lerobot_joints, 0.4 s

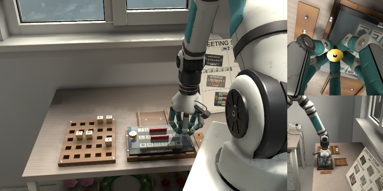R joints 60 38 118 0 24 -56, 281 -390 795, 0 1 -100, 100 -9 0, 20, tips 0 -18 146, 18 -6 145, 10 14 146, -11 14 145, -17 -5 146. Torso joints 682. Base. Camera 100 367 1350, 35 -80 -48, -92 -40 -1
{"j1.pos": 60.5, "j2.pos": 38.4, "j3.pos": 117.8, "j4.pos": 0.3, "j5.pos": 24.0, "j6.pos": -55.7, "grip.pos": 12, "thumb_x.pos": 0.0, "thumb_y.pos": -18.1, "thumb_z.pos": 146.1, "index_x.pos": 17.8, "index_y.pos": -6.5, "index_z.pos": 145.3, "middle_x.pos": 10.4, "middle_y.pos": 14.2, "middle_z.pos": 145.6, "ring_x.pos": -10.8, "ring_y.pos": 14.4, "ring_z.pos": 145.0, "little_x.pos": -16.9, "little_y.pos": -4.6, "little_z.pos": 145.7, "t1.pos": 682.2, "forward.pos": 0.0, "left.pos": 0.0, "turn_left.pos": 0.0}

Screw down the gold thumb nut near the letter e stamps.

{"j1.pos": 60.5, "j2.pos": 38.4, "j3.pos": 117.8, "j4.pos": 0.6, "j5.pos": 24.0, "j6.pos": -6.9, "grip.pos": 3, "thumb_x.pos": 0.0, "thumb_y.pos": -10.2, "thumb_z.pos": 142.3, "index_x.pos": 8.4, "index_y.pos": -1.0, "index_z.pos": 139.4, "middle_x.pos": 3.9, "middle_y.pos": 5.6, "middle_z.pos": 140.4, "ring_x.pos": -5.0, "ring_y.pos": 6.8, "ring_z.pos": 140.2, "little_x.pos": -5.0, "little_y.pos": -3.6, "little_z.pos": 138.7, "t1.pos": 682.3, "forward.pos": 0.2, "left.pos": 0.0, "turn_left.pos": 0.0}
